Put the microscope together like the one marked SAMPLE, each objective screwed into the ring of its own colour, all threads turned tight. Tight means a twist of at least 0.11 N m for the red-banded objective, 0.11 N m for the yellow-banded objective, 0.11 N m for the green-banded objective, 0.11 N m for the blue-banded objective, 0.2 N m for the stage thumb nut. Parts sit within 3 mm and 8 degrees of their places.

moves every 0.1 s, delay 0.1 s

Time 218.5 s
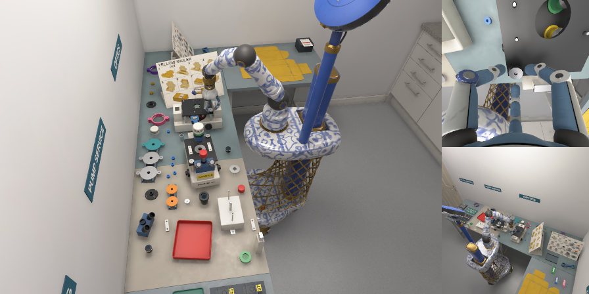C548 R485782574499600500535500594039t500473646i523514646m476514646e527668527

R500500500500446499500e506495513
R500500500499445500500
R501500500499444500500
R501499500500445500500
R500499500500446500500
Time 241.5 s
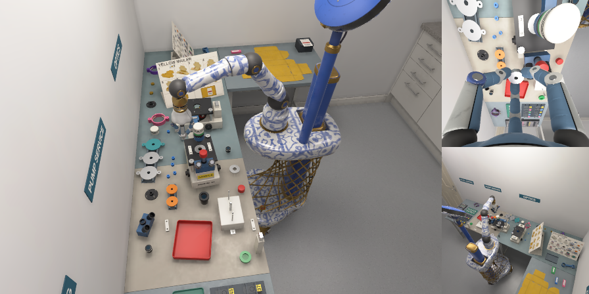C548 R458736484499600499591501459020t500484646i515510646m484509646e533667515

R500491563501506500500
R501492562501506500500e511490518
R501494561501505499500
R500498561501505499500
R500502563501505500500
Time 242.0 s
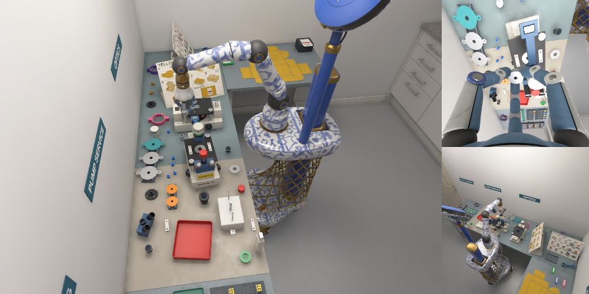C548 R458733518499600500586500450020t500483646i516509645m484509646e539661527

R500509562501505500500
R500515559500505500500
R500525554500504500500
R500534550501504500500
R500544540501503500500
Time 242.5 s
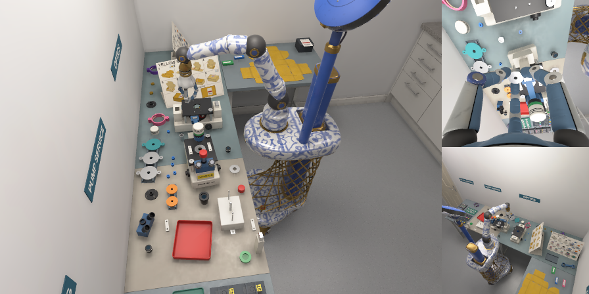C548 R458744549499600500582500443020t500483646i516509645m484509646e536662535

R500550530501502500500
R500549519e482510502
R500543510e484510499
R500529503
R500516501
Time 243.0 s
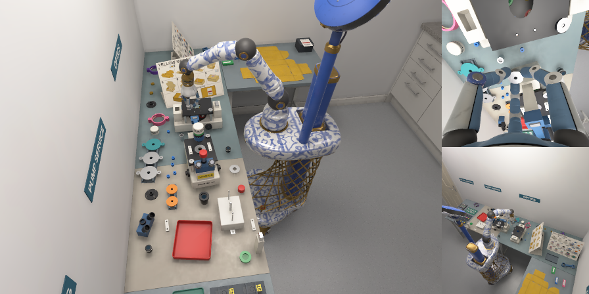C548 R458766559500600500581500441020t500483646i516509645m484509646e528666537

R501511501t500522488m528485481
R500510500
hold
R500501500
hold
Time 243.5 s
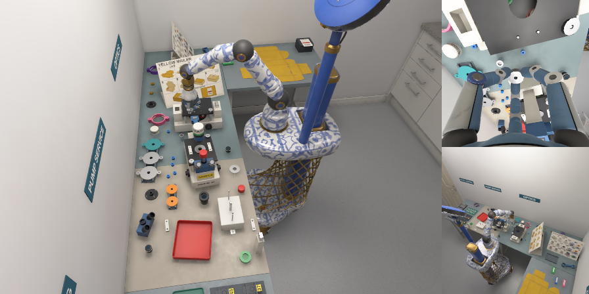C548 R458771559499600501581501441020t500483646i516509645m484509646e525668537

hold
R500500500
B496495500
B489486500
B482477499
B478472499
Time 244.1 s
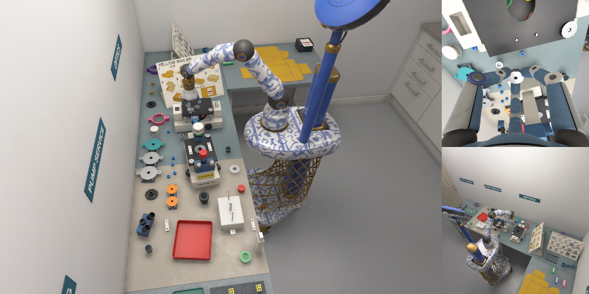C548 R460771563500600501581501441020t500483646i516509645m484509646e529668543

B477471499
B480475499
B487483499
B495493500
B505493500
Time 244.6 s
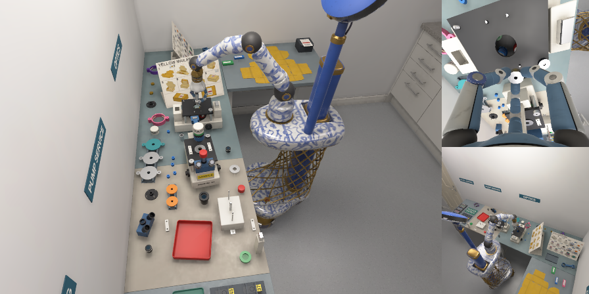C548 R468771578499600500581501441020t500483646i516509645m484509646e536668555

B515485500
B525474501
B532467501
B535463500
B533464500
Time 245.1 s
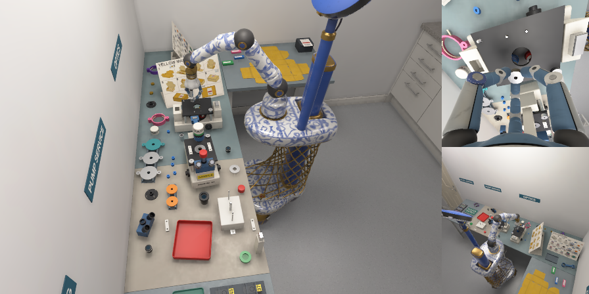C548 R455771588499600501581501441020t500483646i516509645m484509646e520668567

B528469501
B522477501
B512488500
hold
hold
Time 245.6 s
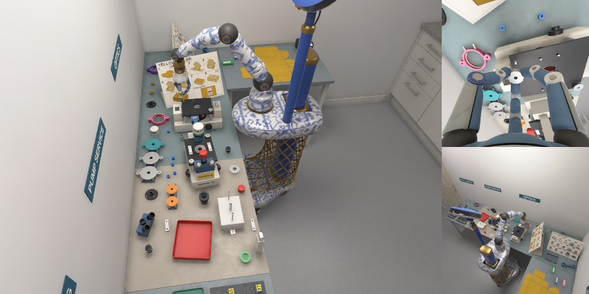C548 R441771598500600500581500441020t500483646i516509645m484509646e509668576

hold
Ri474485482m527483481
hold
hold
R500507500500499501500
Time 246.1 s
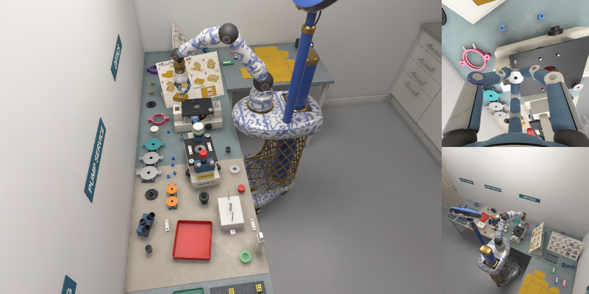C548 R442771598499600501581501441020t500483646i516509645m484509646e510668576

R500515500
R500516500500499501500
R500512500500498502500
R501506500
hold
